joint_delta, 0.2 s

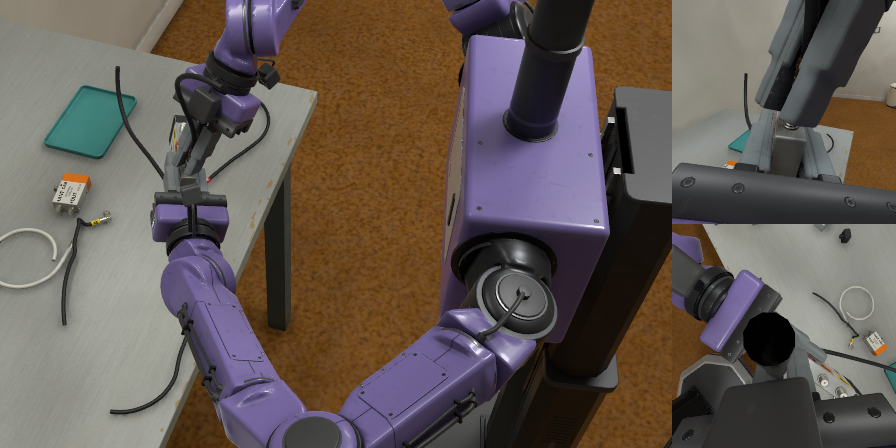R joints 140 24 63 107 -48 -56 24, 485 34 1155, 38 38 -84, 87 -45 19, 11. L joints 102 54 65 117 61 -24 23, 505 3 1110, 31 -95 1, -92 -30 -26, 24. Torso joints 765. Camera 231 833 2049, 4 -63 -78, -99 -11 4

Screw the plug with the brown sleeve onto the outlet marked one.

R626403410521489560862489 L499502503502502506494476
